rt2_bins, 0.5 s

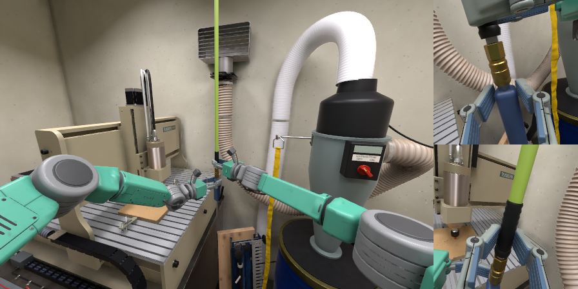R 806 120 1239, 69 72 0, 72 -69 1, 17. L 805 119 1146, 75 -66 1, -66 -75 0, 30. Base. Camera 139 16 1479, 96 15 -23, 15 -99 0

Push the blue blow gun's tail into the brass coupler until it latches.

0 128 129 128 127 128 128 145 128 128 138 127 128 128 84 128 128 128
